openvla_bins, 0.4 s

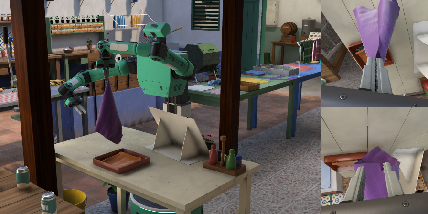R -517 34 2753, 64 74 -22, 53 -21 82, 30. L -337 -173 2592, 8 100 -1, 96 -7 26, 2. Base. Camera 887, -1 -97 -24

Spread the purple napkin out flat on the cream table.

128 128 128 128 128 128 69 128 128 128 128 128 128 0 128 128 128
